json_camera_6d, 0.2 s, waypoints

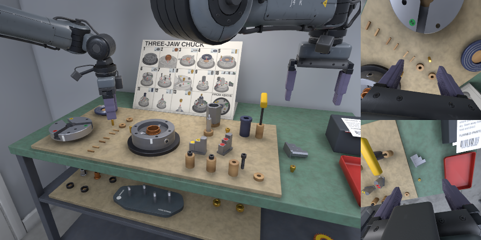R 314 -56 558, 2 90 43, 94 13 -31, 94. L -229 -31 786, 3 90 43, -20 -42 89, 74. Base. Camera 382, -2 -90 -43
{"right": {"position": [0.314, -0.056, 0.558], "rotation": [0.335, -0.412, 0.847, 0.942, 0.126, -0.311], "gripper": 0.094}, "left": {"position": [-0.229, -0.031, 0.786], "rotation": [-0.979, 0.112, -0.170, -0.202, -0.416, 0.887], "gripper": 0.074}, "base": [0.000, 0.000, 0.000]}

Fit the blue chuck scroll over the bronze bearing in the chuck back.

{"right": {"position": [0.314, -0.056, 0.558], "rotation": [0.335, -0.412, 0.848, 0.942, 0.126, -0.311], "gripper": 0.094}, "left": {"position": [-0.252, -0.051, 0.828], "rotation": [-0.979, 0.112, -0.171, -0.203, -0.418, 0.886], "gripper": 0.094}, "base": [0.000, 0.000, 0.000]}
